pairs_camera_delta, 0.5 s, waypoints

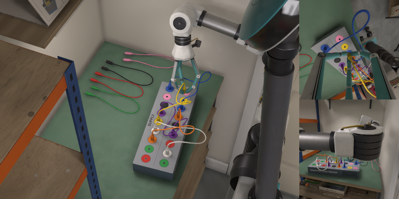R 133 -34 1746, 6 85 53, 23 50 -83, 7, tips 0 -11 197, 8 5 197, -8 5 197. Base. Camera 1486, -1 -61 -79

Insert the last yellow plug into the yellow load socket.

position x=+2 y=+11 z=+15 rotation rx=+0.3 ry=-0.2 rz=-0.1 grip=+1 thumb thumb_x=+0 thumb_y=+16 thumb_z=-6 index index_x=-20 index_y=-12 index_z=-9 middle middle_x=+20 middle_y=-12 middle_z=-9 | base forward=+0 left=+0 turn_left=+0.0
